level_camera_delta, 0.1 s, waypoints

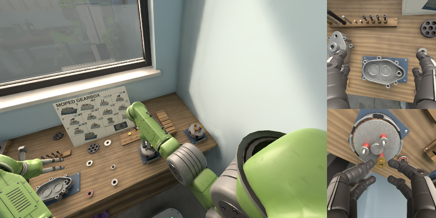R -54 662 354, 28 95 -15, 48 0 88, 24, tips 19 -20 146, 18 20 147, -18 20 146, -18 -20 146. L -553 602 196, -29 91 30, 89 15 43, 126, tips 18 74 147, 18 -74 147, -18 -74 147, -18 74 147. Base. Camera 767, 0 72 70, 100 0 0

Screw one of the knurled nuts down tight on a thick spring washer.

R500500500500500500494t500503500i500496500m500497500r500504500 L501500500 B500500500
